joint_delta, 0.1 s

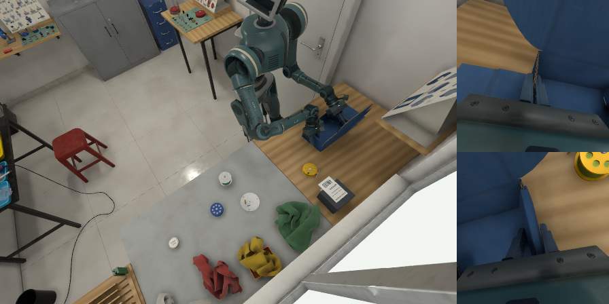R joints 46 26 -78 98 26 -85 88, 464 -98 31, 40 -11 -91, -30 -95 -1, 30. L joints 3 2 -17 97 0 -43 3, 539 101 53, 81 -22 -55, -26 -96 -1, 2. Torso joints 471. Base. Camera 602 -867 1116, -40 33 -86, 77 63 -11

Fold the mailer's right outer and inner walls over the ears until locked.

R495496498485495511498499 L493505500480503548499498 B500500500
